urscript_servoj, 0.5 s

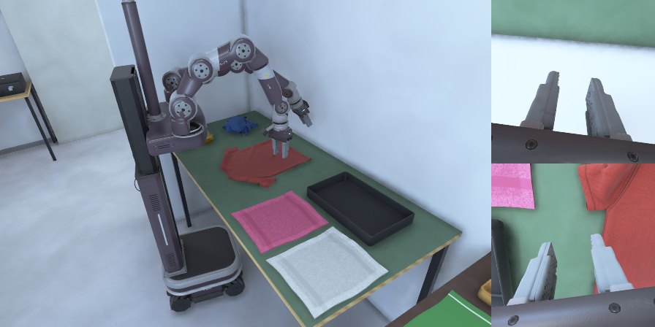R joints 7 34 25 98 -1 23 -36, 439 -236 946, 0 0 -100, -50 87 0, 40. L joints -22 80 -17 66 153 -29 -131, 675 -5 954, 48 5 -88, -10 100 0, 32. Torso joints 798. Base. Camera 13 -1359 1629, 20 83 -52, 96 -27 -7
servoj([0.1183, 0.5898, 0.4426, 1.7025, -0.0105, 0.4081, -0.6272]) # right
rq_move(146) # right
servoj([-0.3816, 1.3952, -0.3020, 1.1448, 2.6644, -0.5023, -2.2906]) # left
rq_move(168) # left
set_torso([0.798])
set_base([0.000, 0.000, 0.0000])

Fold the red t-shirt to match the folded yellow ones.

servoj([0.1241, 0.5953, 0.4412, 1.6971, -0.0065, 0.4105, -0.6361]) # right
servoj([-0.3850, 1.4034, -0.3034, 1.1310, 2.6668, -0.5112, -2.2924]) # left
set_base([0.004, 0.095, -0.2491])
